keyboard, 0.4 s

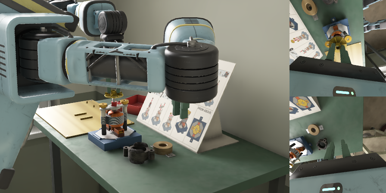R 96 338 1019, 0 100 0, 53 0 -85, 22. L -97 330 1231, 0 100 1, -100 0 -3, 18. Base. Camera 500, 0 28 96, 100 0 0

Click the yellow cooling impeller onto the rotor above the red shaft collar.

L> f18 s1 x9
